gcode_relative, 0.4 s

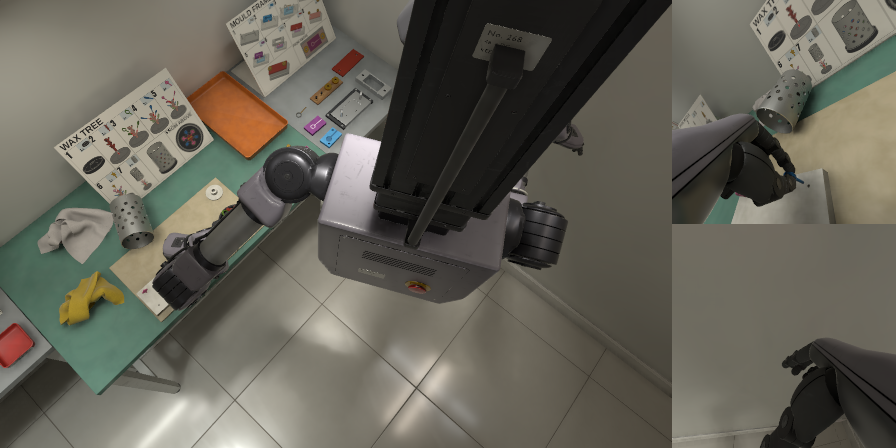R 584 -423 273, 6 -1 -100, 56 -83 4, 96, tips 15 -12 123, 26 105 124, 5 106 125, -16 106 122, -40 102 103. L -5 610 72, -13 13 -98, -4 -99 -13, 0, tips 15 -39 124, 21 -53 125, 5 -44 67, -12 -41 60, -27 -38 54. Base. Camera -347 65 1432, 39 7 -92, 27 -96 4

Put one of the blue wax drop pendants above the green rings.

T2 G91 G1 X5.5 Y-6.7 Z2.7 A2.9 B-0.7 C1.5 S0.0
